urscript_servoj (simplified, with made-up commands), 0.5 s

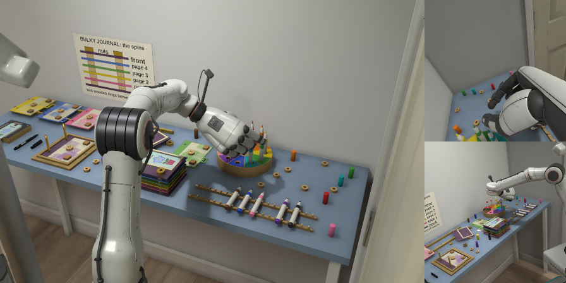R joints -40 18 92 -90 101 141, 660 186 143, 75 -14 -65, -18 -98 1, 1, tips 29 47 177, 30 81 177, 8 57 90, -14 54 83, -31 53 78. Torso joints 287. Base. Camera -168 -559 811, 56 65 -52, 75 -66 0
servoj([-0.7026, 0.3189, 1.5991, -1.5789, 1.7712, 2.4598])
rq_move(253)
set_thumb([0.029, 0.047, 0.177])
set_index([0.030, 0.081, 0.177])
set_middle([0.008, 0.057, 0.090])
set_ring([-0.014, 0.054, 0.083])
set_little([-0.031, 0.053, 0.078])
set_torso([0.287])
set_base([0.000, 0.000, 0.0000])

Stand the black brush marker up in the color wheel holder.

servoj([-0.5601, 0.2526, 1.5784, -1.3833, 1.7008, 1.9853])
rq_move(251)
set_index([0.030, 0.084, 0.178])
set_middle([0.008, 0.056, 0.091])
set_little([-0.030, 0.053, 0.078])
set_base([0.000, 0.000, 0.0001])
